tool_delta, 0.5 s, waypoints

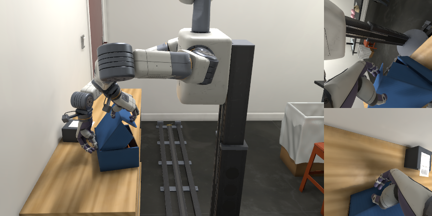R -288 660 1243, 55 81 -20, -65 57 50, 20, tips 16 30 124, 24 64 125, 6 65 125, -10 40 66, -22 39 59. L -157 515 1250, -26 81 53, -96 -19 -19, 60, tips 15 -10 124, 24 -85 125, 6 -83 126, -10 -40 66, -21 -39 59. Base. Camera 730, 1 35 94, 100 -1 0

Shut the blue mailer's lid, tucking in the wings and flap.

R500500500500500500503t498497501i500500500m500499499r500500500l500499500 L523481542491485529498t500500500i500504500m500499500r500500500l499500501 B500501500
